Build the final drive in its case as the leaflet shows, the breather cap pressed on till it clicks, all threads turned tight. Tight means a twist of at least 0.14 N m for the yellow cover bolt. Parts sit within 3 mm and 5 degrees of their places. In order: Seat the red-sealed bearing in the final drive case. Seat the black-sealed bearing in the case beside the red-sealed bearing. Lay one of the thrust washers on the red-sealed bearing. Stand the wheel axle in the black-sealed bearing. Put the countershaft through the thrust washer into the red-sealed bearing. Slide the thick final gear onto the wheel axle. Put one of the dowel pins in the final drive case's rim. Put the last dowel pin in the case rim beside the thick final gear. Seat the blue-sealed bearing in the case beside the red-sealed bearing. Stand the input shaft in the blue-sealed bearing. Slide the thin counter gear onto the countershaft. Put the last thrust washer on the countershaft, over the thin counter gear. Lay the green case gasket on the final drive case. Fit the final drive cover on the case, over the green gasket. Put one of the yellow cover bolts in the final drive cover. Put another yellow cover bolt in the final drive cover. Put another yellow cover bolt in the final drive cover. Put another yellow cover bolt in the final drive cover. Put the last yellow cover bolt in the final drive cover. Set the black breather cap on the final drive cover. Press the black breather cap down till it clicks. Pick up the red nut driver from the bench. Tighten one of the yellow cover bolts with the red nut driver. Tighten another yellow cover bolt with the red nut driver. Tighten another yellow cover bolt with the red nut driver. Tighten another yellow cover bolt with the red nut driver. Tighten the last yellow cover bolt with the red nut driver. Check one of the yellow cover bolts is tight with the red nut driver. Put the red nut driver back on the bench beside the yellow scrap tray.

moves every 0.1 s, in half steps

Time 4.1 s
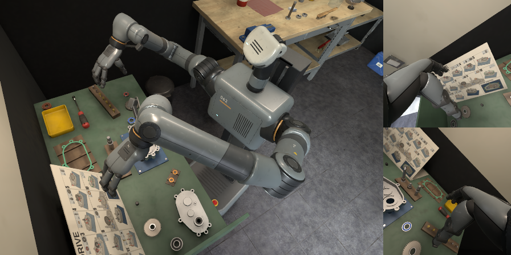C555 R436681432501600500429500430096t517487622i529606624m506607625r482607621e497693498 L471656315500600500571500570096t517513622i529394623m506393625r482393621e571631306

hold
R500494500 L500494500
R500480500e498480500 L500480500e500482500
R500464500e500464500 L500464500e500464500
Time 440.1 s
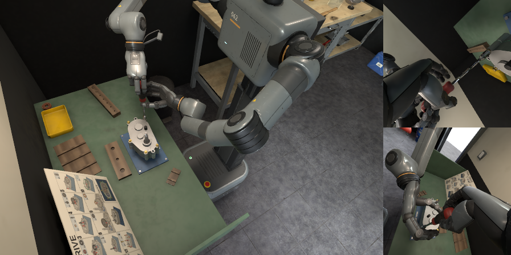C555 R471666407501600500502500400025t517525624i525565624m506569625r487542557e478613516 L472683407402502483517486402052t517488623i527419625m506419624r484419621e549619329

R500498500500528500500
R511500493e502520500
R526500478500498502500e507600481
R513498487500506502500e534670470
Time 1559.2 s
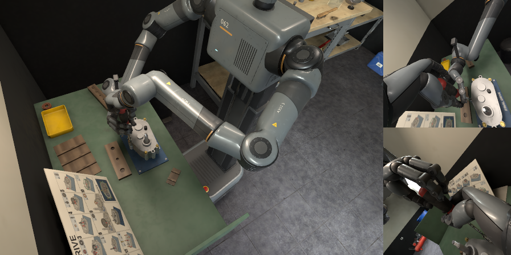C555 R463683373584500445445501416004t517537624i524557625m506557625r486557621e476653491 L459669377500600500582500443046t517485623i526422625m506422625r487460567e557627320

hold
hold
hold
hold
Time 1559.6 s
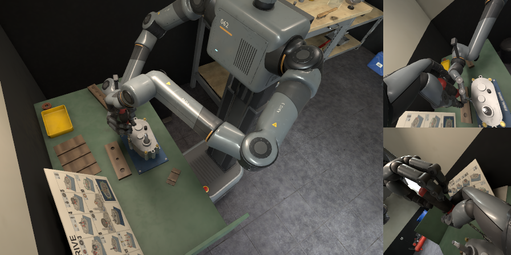C555 R463683373584500445445501416004t517537624i524557625m506557625r486557621e476653491 L459669377500600500582500443046t517485623i526422625m506422625r487460567e556627320

hold
hold
hold
hold
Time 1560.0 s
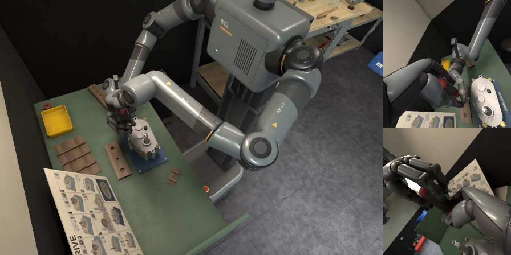C555 R463683373584500445445501416004t517537624i524557625m506557625r486557621e476653491 L459669377500600500582500443046t517485623i526422625m506422625r487460567e556627320

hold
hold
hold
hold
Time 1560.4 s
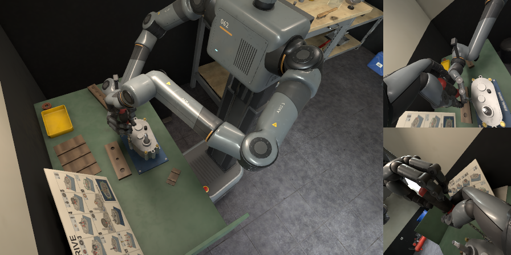C555 R463683373584500445445501416004t517537624i524557625m506557625r486557621e476653491 L459669377500600500582500443046t517485623i526422625m506422625r487460567e556627320

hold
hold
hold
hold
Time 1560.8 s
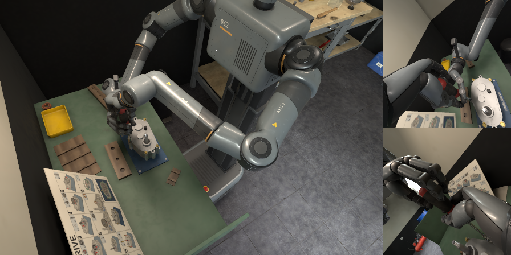C555 R463683373584500445445501416004t517537624i524557625m506557625r486557621e476653491 L459669377500600500582500443046t517485623i526422625m506422625r487460567e556627320

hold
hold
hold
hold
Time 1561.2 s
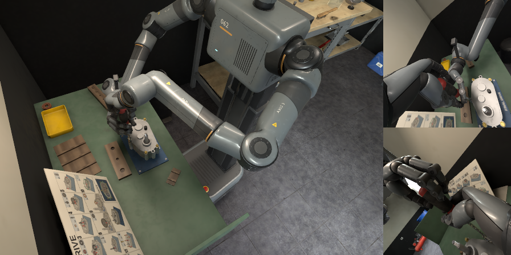C555 R463683373584500445445501416004t517537624i524557625m506557625r486557621e476653491 L459669377500600500582500443046t517485623i526422625m506422625r487460567e556627320

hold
L500498498500462500500m500501500e508518503
L498498498500430500500t500495500i500502500m500502500
L500498502500448502500t500498500
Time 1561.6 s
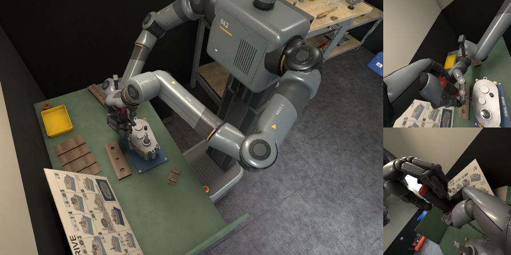C555 R463683373584500445445501416004t517537624i524557625m506557625r486557621e476653491 L459669376501600500591500459046t517485623i526422625m506422625r487460567e557630320

L500500502500484502500t500493500i499508500m500507500
Lt500489500i499511500m500511500
L500500500500504500500t500496500i500502500m500502500
L500500500500504500500t500501500i500502500m500501500
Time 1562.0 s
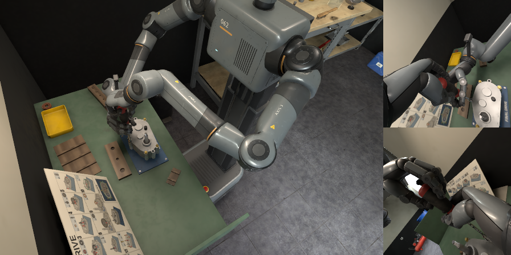C555 R463683373584500445445500416004t517537624i524557625m506557625r486557621e476653491 L459669376500600500596500472027t517475624i525431625m506431625r487460567e557631321

L502498500500510500500t500498500i500503500m500501500
L502500500500542500500m500501500
L500500498500576500500t500495500
L500500498500592500500t500498499i500502499m500502499
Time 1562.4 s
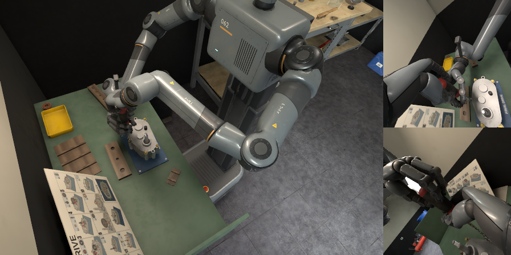C555 R463683373584500445445500416004t517537624i524557625m506557625r486557621e476653491 L459669376500600500583500444026t517474624i525433625m506431625r487460567e557628320

L498498498500596500500t500497499i500502499
L498498500500596500500t500499500i500501500m500501500
L500498502502590500500t500502501i500497501m500498501
L502498504502558498500t499504501i500495501m500496501
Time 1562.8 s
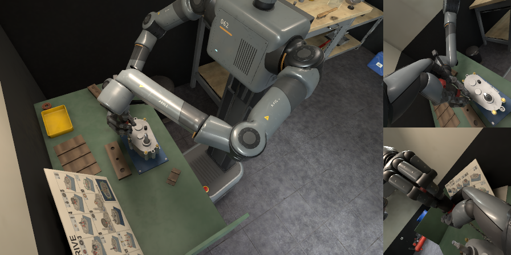C555 R463683373584500445445501416004t517537624i524557625m506557625r486557621e476653491 L459669376499600500528500404025t517474624i525434625m506431625r487460567e547624326

L502500502500516498500t499505500i501494500m500496500
L500500498498460500500t500506500i501493500m500495500
L502500496500416500500m500498500
L504500500502398500500t500502500i500498500m500499500e561534466
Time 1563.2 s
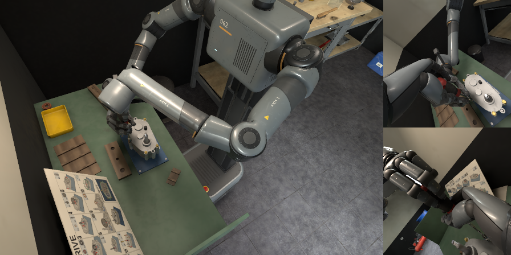C555 R463683373584500445445501416004t517537624i524557625m506557625r486557621e476653491 L458669376500600500548499412037t517480624i526426625m506426625r487460567e550624323

L504500502500396500500e551570494
L502500504500394500500
L498498506500392502500e513552519
L498500504500390502500
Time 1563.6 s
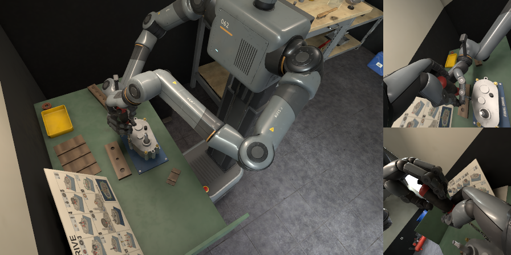C555 R463683373584500445445500416004t517537624i524557625m506557625r486557621e476653491 L459669376501600500596499473038t517480624i526426625m506426625r487460567e558636323

L498500502500392502500t500497500i500503500m500502500
L500498502498428502500t500494500i499507500m500506500
L500498502t500494500
Lt500494500i499506500m500501500
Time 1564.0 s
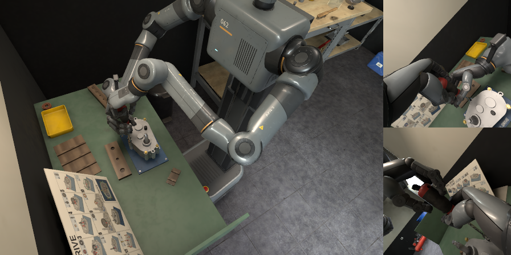C555 R463683373584500445445500416004t517536624i524557625m506557625r486557621e476653491 L459669377500600501597500525029t517476624i525431625m506429625r487460567e554642330

L500500498500502500500t500497499i500503499m500503499
L500500498500504500500t501493498i500504499m500505498r500500499
L502500500500508500500t501488497i499507498m500508498r500500497
L502500502500540500500t501487497m500508498
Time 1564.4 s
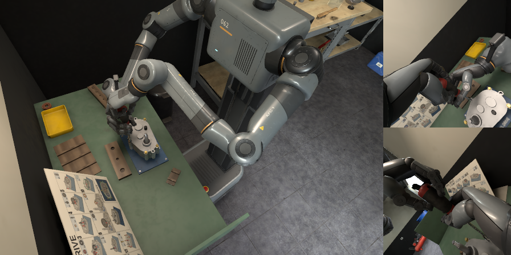C555 R463683373584500445445501416004t517536624i524557625m506557625r486557621e476653491 L459668376500600500598500521021t517471623i525435624m506432624r487460565e554641329

L500502500500580500500r500500497
L500502498500600500500i500504499m500508498r500500497
L500504494502604500500i500503499r500500497
L500504494502606500500i500503499r500500497
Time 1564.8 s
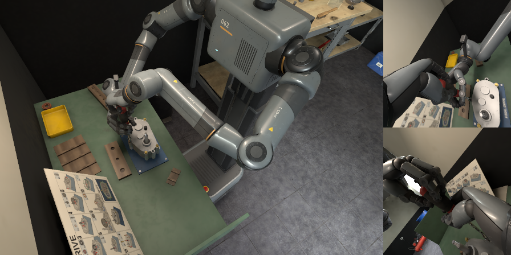C555 R463683373584501445445501416005t517537624i524558625m506557625r486557621e476653491 L459668377500600500589500455017t518469623i525439623m506432625r487460562e557635323

L498504496502606500500t500491498m500507498
L498502500502606500500t499497499i500498500m500504498
L500500502500604498500t498506501i501491502m500497500r500500503
R502500502i500498499 L500500502502574500500t498514501i501486502m500493500r500500506
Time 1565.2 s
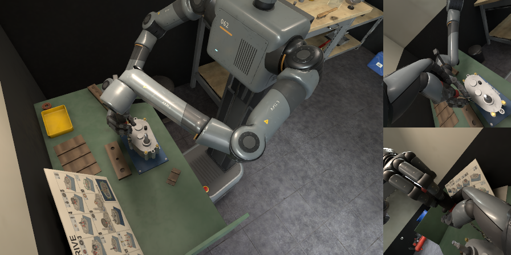C555 R463683373584500445445501416005t517537624i525558625m506557625r486557621e476653491 L459669376500600500531500405014t519466622i525438623m506434624r487460560e547627327

L500500500502528500500t498515502i501488502m500492501
L502500498500470498500t498513501i501493500r500500503
L502500498498418498500t499505501r500500502
L504500498500396500500t500501500
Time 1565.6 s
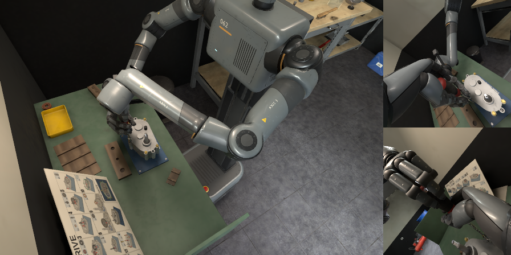C555 R463683373584500445445501416004t517537624i524557624m506557625r486557621e476653491 L458669376501600499546499411039t517482624i526427625m506426625r487460566e550628325

L504498502502394502500
L502500504500394502500
L498502506500392500500
L498502504500392500500
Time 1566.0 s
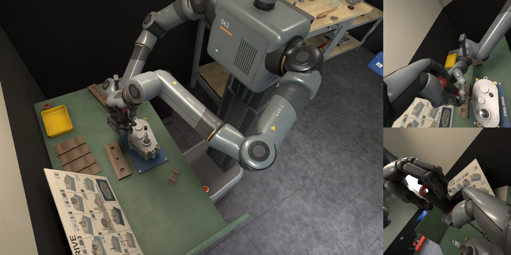C555 R463683373584500445445500416004t517537624i524557624m506557625r486557621e476653491 L459669376501600501596499472038t517481624i526426624m506426625r487460567e557633322

L498500502498392502500t500498500m500501500
L500498502498424502500t500495500i500504500m500505500
L500498502500470502500t500495500
Lt500495500i500504500m500501500
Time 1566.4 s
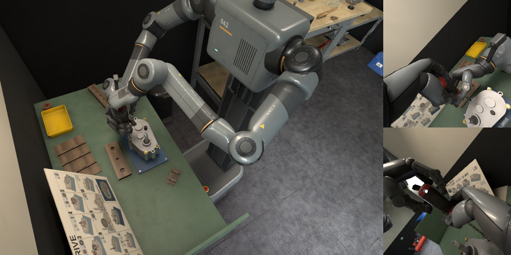C555 R463683373584500445445500416004t517536624i524557624m506557625r486557621e476653491 L459669377500600501597499525032t517477624i526429624m506428625r487460567e554638328

L502500498498502500500t500496500i500504500
L502500500498504500500t500496500i500504500
L500500500500506500500i500504500
L500500502500536500500t500497499i500501500m500503499
